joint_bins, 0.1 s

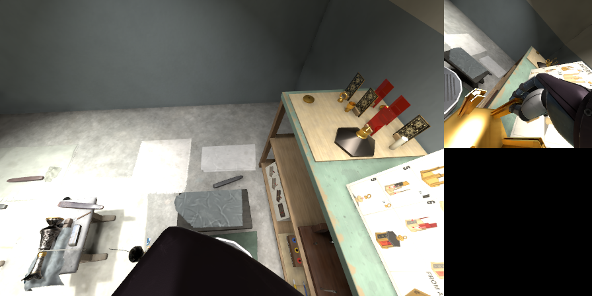R joints 88 128 -118 123 114 -39 -66, 203 -381 124, 4 4 -100, 78 62 5, 1, tips 14 30 104, 21 44 105, 4 44 104, -8 34 48, -18 34 43. Torso joints 715. Base. Head 35 56. Camera 107 35 624, 45 32 -83, 57 -82 0

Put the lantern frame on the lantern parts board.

128 128 128 128 128 128 128 0 128 128 128 128 128 128 128 128 128 128 128 128 128 128 128 128 128 128 128 128 128
